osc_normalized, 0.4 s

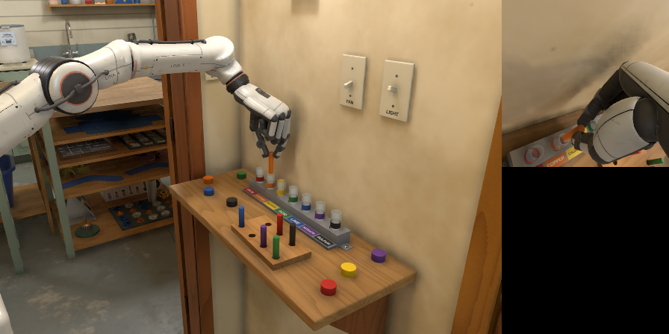R 877 29 143, 1 -2 -100, 55 -83 2, 0, tips 21 52 176, 23 81 178, 9 63 89, -14 60 80, -31 60 72. Camera 161 -786 528, 58 73 -37, 78 -62 -1

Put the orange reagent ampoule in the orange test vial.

[-0.002, -0.001, -0.179, -0.005, -0.012, 0.000, 1.00, 0.007, 0.002, -0.001, 0.000, 0.000, 0.000, 0.000, 0.007, -0.007, 0.000, 0.000, 0.000, 0.000, 0.000, 0.000]
